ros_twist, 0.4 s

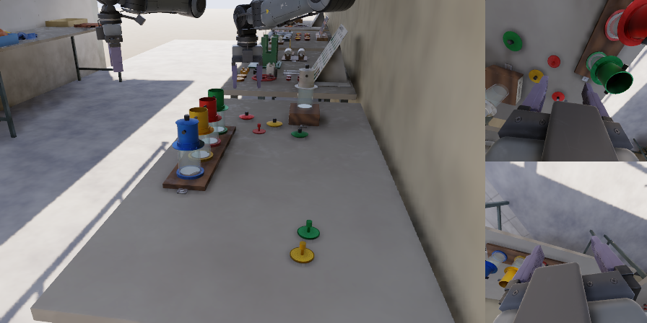R 464 6 241, 0 0 -100, 0 -100 0, 94. L 70 115 172, 0 0 -100, 94 -33 0, 68. Base. Camera 544 1311 469, -33 -85 -41, -93 36 0

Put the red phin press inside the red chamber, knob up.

right_twist: {linear: {x: 0.000, y: 0.000, z: 0.000}, angular: {x: 0.00, y: 0.00, z: 0.00}}
right_gripper: {position: 0.094}
left_twist: {linear: {x: -0.075, y: 0.010, z: -0.188}, angular: {x: 0.01, y: 0.00, z: -0.22}}
left_gripper: {position: 0.068}
cmd_vel: {linear: {x: 0.000, y: 0.000}, angular: {z: 0.000}}
